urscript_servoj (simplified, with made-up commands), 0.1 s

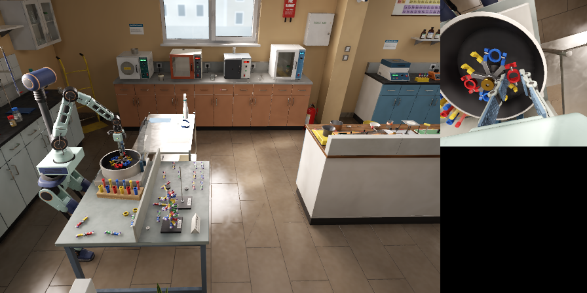R joints -31 20 -8 119 4 40 21, 405 170 179, 1 0 -100, 2 100 0, 33. Torso joints 341. Base. Camera 1115 -1753 1351, 4 86 -51, 100 -4 1
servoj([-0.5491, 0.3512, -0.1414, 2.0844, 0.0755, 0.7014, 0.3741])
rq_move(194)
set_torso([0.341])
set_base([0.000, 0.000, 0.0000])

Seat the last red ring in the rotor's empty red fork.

servoj([-0.5493, 0.3529, -0.1421, 2.0853, 0.0766, 0.6986, 0.3773])
rq_move(206)
set_base([0.000, 0.000, -0.0002])
